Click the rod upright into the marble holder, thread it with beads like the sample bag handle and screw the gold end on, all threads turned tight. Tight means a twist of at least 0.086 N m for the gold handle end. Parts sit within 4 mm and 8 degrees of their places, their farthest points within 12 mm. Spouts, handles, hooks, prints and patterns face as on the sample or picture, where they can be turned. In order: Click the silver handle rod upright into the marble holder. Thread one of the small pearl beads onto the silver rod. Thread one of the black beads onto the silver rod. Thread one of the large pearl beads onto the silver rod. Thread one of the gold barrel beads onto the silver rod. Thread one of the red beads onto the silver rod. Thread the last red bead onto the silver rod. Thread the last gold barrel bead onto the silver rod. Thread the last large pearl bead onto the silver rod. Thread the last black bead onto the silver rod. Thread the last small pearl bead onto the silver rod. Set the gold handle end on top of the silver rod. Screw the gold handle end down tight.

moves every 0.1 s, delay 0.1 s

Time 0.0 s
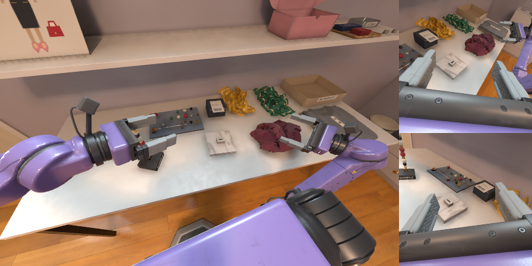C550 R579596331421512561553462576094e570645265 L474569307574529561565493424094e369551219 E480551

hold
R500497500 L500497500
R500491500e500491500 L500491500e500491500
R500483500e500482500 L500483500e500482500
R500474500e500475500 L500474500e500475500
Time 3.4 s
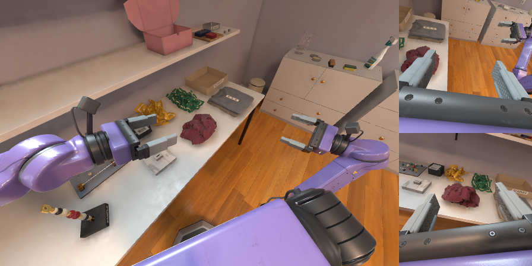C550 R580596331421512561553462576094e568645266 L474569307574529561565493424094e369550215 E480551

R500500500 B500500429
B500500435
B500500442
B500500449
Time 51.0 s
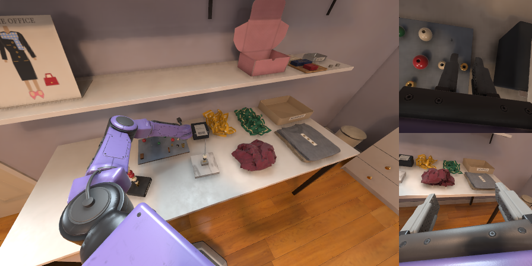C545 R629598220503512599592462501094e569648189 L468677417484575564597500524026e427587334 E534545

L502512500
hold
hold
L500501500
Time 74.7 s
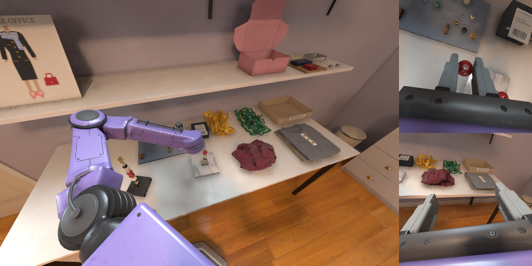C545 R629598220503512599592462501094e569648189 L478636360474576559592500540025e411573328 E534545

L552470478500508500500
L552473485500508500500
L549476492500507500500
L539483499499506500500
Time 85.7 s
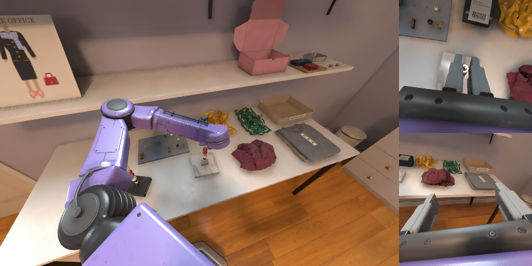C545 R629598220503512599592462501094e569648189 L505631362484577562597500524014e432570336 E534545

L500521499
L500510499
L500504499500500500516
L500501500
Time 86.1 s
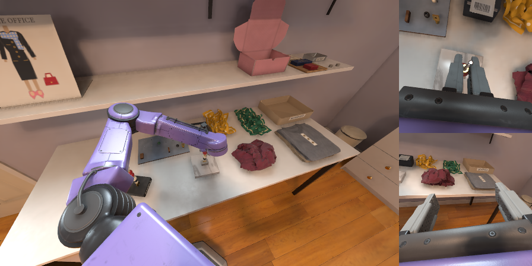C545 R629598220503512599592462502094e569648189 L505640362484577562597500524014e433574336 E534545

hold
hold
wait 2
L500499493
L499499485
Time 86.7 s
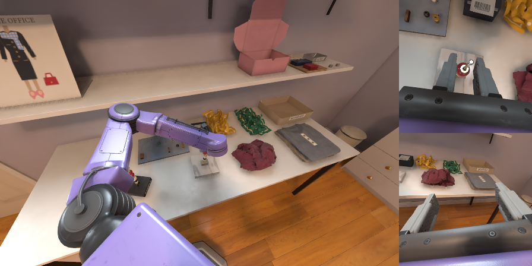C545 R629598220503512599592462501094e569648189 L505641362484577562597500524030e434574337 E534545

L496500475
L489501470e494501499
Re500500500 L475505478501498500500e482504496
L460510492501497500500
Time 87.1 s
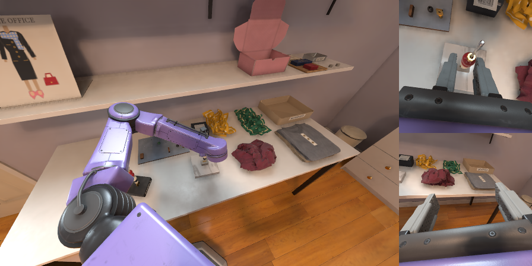C545 R629598220503512599592462501094e569648189 L503641355485577562597500524030e433574336 E534545

L448514508501496501500
L444516519501495501506
L444518528501494501500
L447519535501494501500
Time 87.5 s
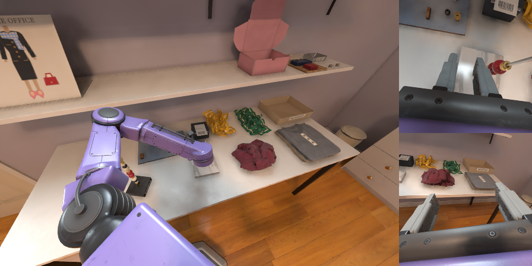C545 R629598220503512599592462502094e569648189 L488645355482576563596500528036e419576332 E534545

L452519541501494501500
L456520546502494501500
L460520550502493501500
L463520552502493501500
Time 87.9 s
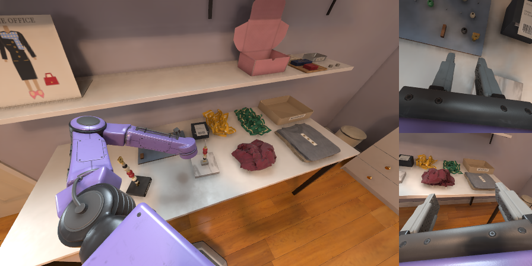C545 R629598220503512599592462502094e569648189 L470652369476575562594500535036e406579325 E534545

L468519555502494501500
L471519556502494500500
L475519558502494500500
L478518560502493500500
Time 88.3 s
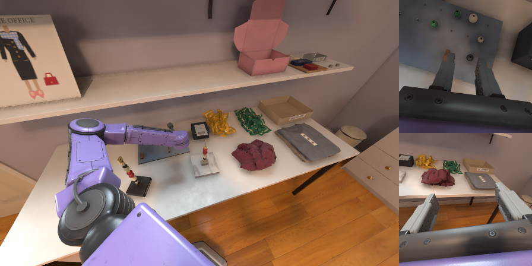C545 R629598220503512599592462501094e569648189 L458659388470573561590501543036e406580324 E534545

L479518560502493501500
L481519560502494501500e529514515
L483523555502495500500e533517515
L484528549501496500500e535522513
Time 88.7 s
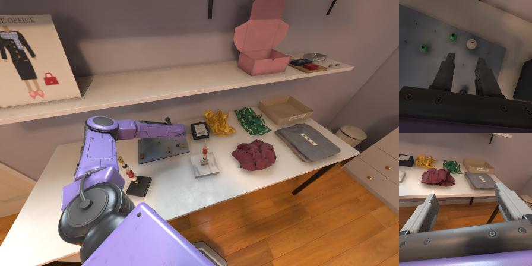C545 R629598220503512599592462501094e569648189 L449666410464571560586501550036e415583330 E534545

L488532537501497500500
L492534524
L497529512
L500521505501500499500
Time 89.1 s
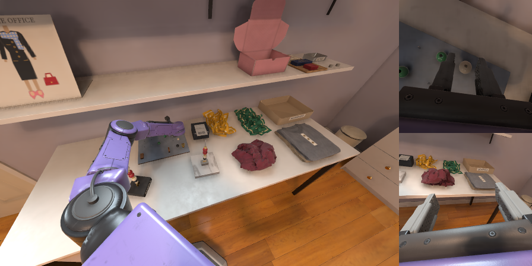C545 R629598220503512599592462501094e569648189 L444677424461571559584501554036e426591333 E534545

hold
L501505500
L501501500
hold
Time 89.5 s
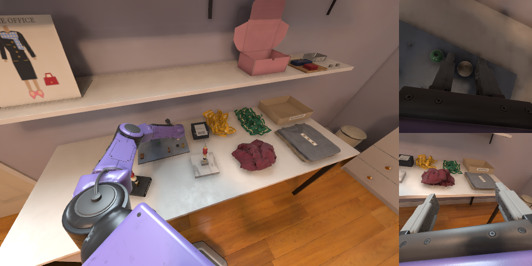C545 R629598220503512599592462501094e569648189 L444682425462571559584500554036e430595334 E534545

hold
L501500500500500500464
hold
L500500500
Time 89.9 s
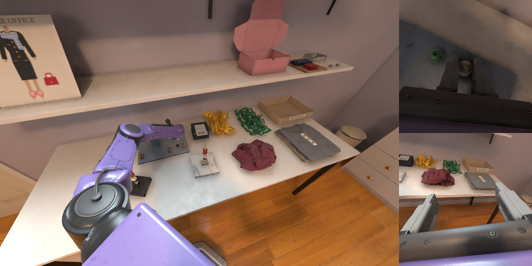C545 R629598220503512599592462501094e569648189 L444682425462571560584500554023e430595334 E534545

hold
L500499500
L500492500
L500483498
L504471491500501500500
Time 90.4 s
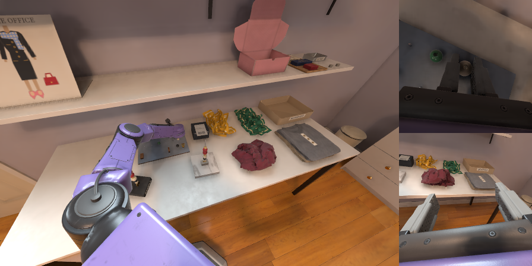C545 R629598220503512599592462502094e569648189 L444681425462571560584500554023e430594334 E534545

L508462481
L515460466500503500500
L520463454500504500500
L523466447500504500500
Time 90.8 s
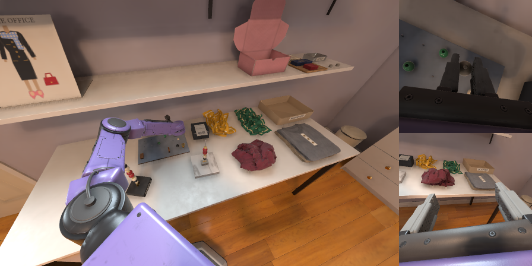C545 R629598220503512599592462501094e569648189 L447668418463570561585500552023e421586332 E534545

L525467445499504500500
L526468445499505501500
L527468445499505501500
L528468445500505500500
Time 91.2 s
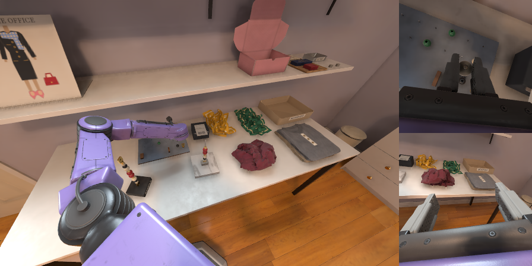C545 R629598220503512599592462501094e569648189 L457655396468571563589500546023e408579326 E534545

L529467446500505500500
L530468447500505500500
L531468448500505501500
L534468449499505501500e507495506
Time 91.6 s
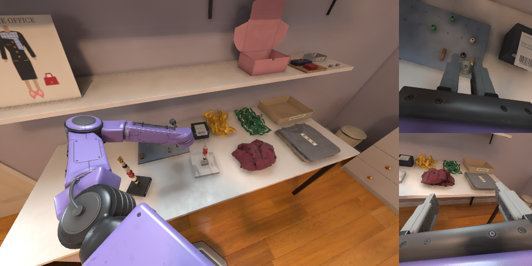C545 R629598220503512599592462501094e569648189 L466645379471571565591499541023e406577324 E534545

L536467450499506501500e513491509
L539467452500506500500
L542467455500506500500
L546469460500506500500
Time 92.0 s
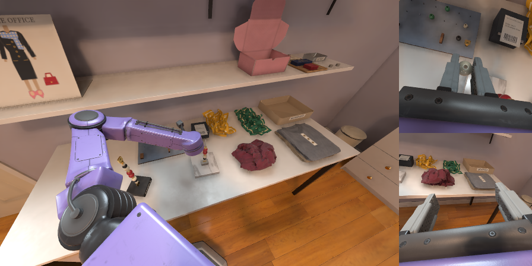C545 R629598220503512599592462501094e570648189 L479633362476570567594500534023e409574327 E534545

L550470468499507500500
L554474482499506500500
L554479495500506500500
L544487505500504500500
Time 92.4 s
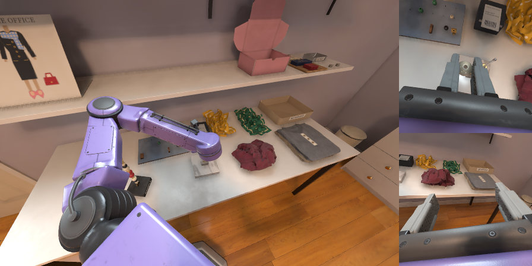C545 R629598220503512599592462501094e570648189 L496623352481571568596500527023e425566333 E534545

L530493509
L515498508
hold
L501500501
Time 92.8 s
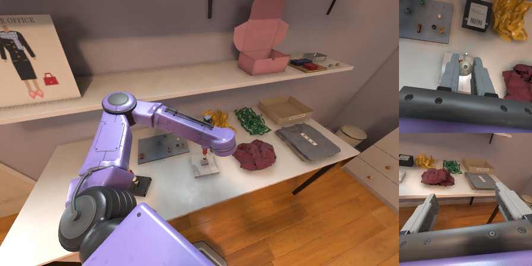C545 R629598220503512599592462501094e569648189 L506620354483571569597500524023e436564336 E534545

hold
hold
L498499507
L496499514
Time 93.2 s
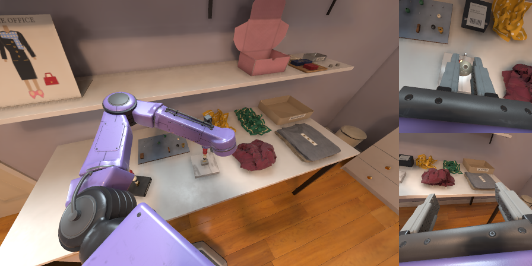C545 R629598220503512599592462501094e569648189 L507620355483571569597500524023e436564336 E534545

L494500520
L494502520
L496505514
L498508507
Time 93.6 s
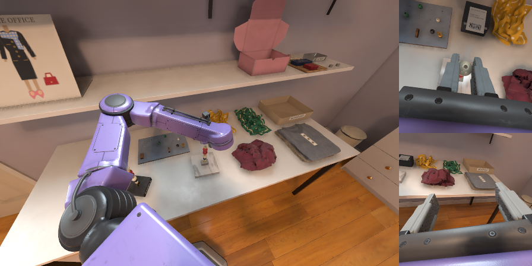C545 R629598220503512599592462502094e570648189 L505621361483571569597500524023e433565335 E534545

L500513501
L500519499
L500530499
L500538500
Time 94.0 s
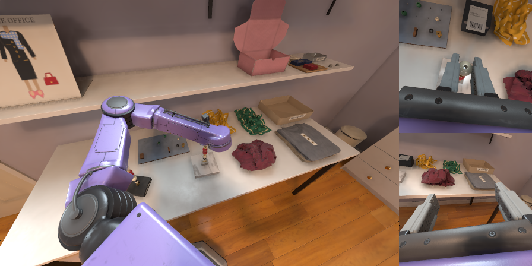C545 R629598220503512599592462501094e569648189 L505627362483570569597500524023e433569336 E534545

L500534500
L500524500e501514502
Re499500500 Le500509501
L500505499500501500517
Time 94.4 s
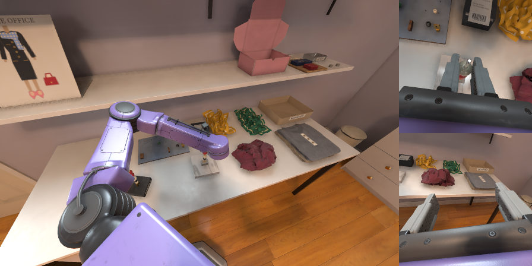C545 R629599220503512599592462501094e569648189 L505637362483571569597500524023e435573337 E534545

hold
hold
hold
hold
hold
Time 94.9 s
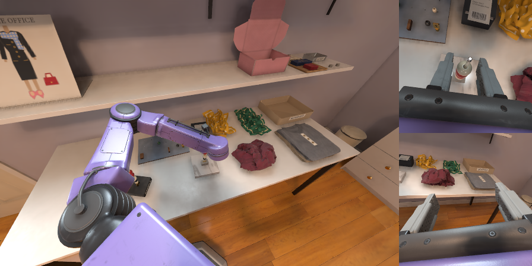C545 R629598220503512599592462502094e569648189 L505637362483571569597500524040e435574337 E534545

L500499493
L500499485500499500500
L499498474
L494498469500497500500
L483497475499492499500
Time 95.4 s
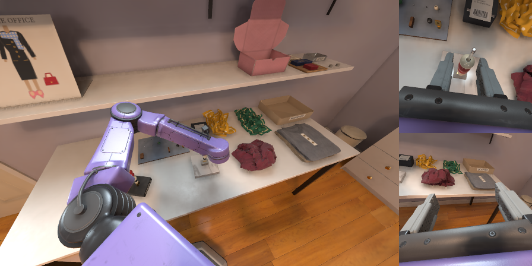C545 R629598220503512599592462501094e569648189 L505637357483571569597500524040e436573337 E534545

L470496486498487498500
L457496500497482498500
L450497508497480498492
L448498514497478497500
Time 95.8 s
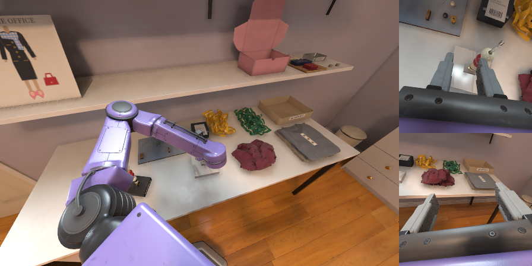C545 R629598220503512599592462501094e569648189 L496636351476572565593499536040e431572336 E534545

L449500516497477497500
L451502518497477497500
L455505521497477498500
L459509525497477498500
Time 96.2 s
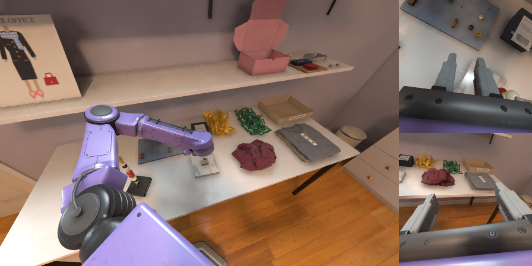C545 R629598220503512599592462502094e569648189 L476636358461576552578497563032e415574330 E534545

L464513530497478497500
L470518536497478497500
L477524541497478497500
L487530546497480498500
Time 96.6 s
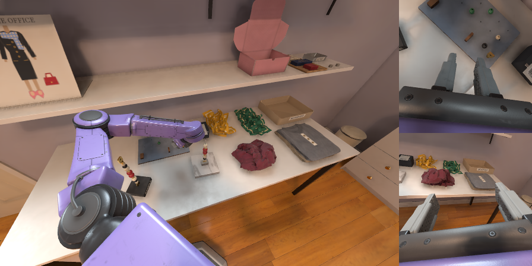C545 R629598220503512599592462501094e570648189 L464641369451579536557498582032e413576329 E534545

L495535548498482498500
L499539547499484498500
L500542542499487498500
L498543535499490498500
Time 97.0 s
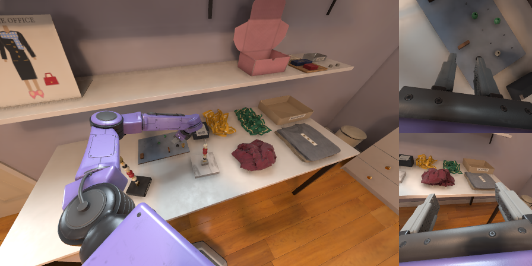C545 R629598220503512599592462501094e569648189 L461652383446581523539500592032e421580332 E534545

L497544528500492498500
L495543521500495498500e522527503
L494542516500496499500
L493540510
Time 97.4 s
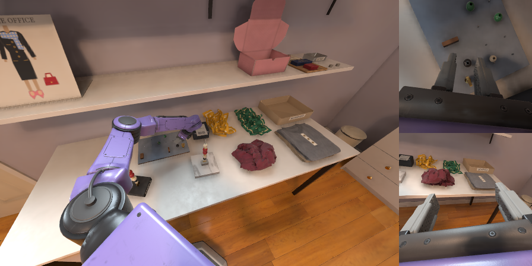C545 R629598220503512599592462501094e569648189 L460667394446582515528500596032e431588335 E534545

L494536506
L496528502
L498519501
L500511500
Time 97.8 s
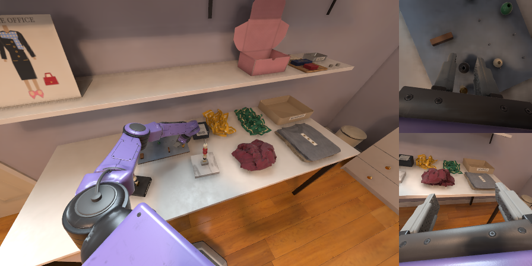C545 R629598220503512599592462502094e569648189 L457680397445583514525501597032e437595335 E534545

hold
hold
hold
L500500500500500499468
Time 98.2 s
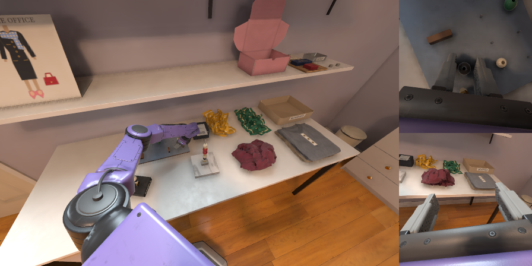C545 R629598220503512599592462501094e569648189 L457682397446583514526500597032e437597335 E534545

hold
hold
hold
L500498500
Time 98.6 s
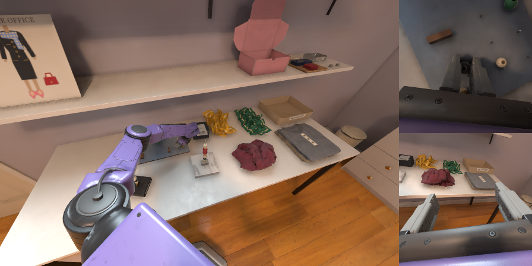C545 R629598220503512599592462501094e570648189 L457683397446583514526500597019e437597335 E534545

L500492500
L500484499
L500470497500501500500
L500458492500503500500
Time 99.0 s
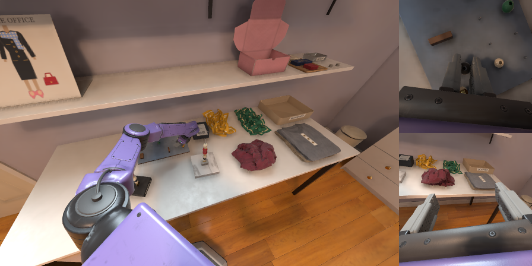C545 R629598220503512599592462502094e569648189 L457679397446583515526500597019e436595335 E534545

L499451482500506501500
L500451471500510501500
L502454460500514501500
L505457454499517500500
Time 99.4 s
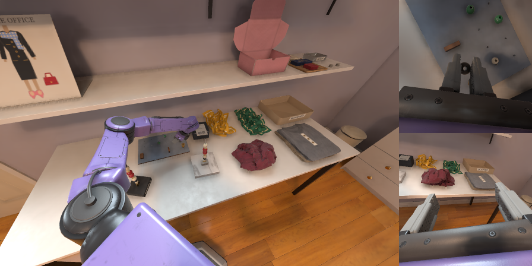C545 R629598220503512599592462502094e569648189 L457663390448583520535499594019e425586334 E534545

L509459451499519500500
L515460452499520501500
L522462454499521501500
L528463457499522501500
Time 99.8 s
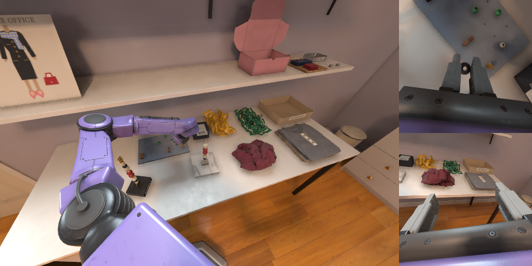C545 R629598220503512599592462501094e570648189 L462646372455583533558499581019e411578327 E534545

L534464460500523500500e497493498
L540466463500523500500
L546469466500523500500
L551471470500522501500
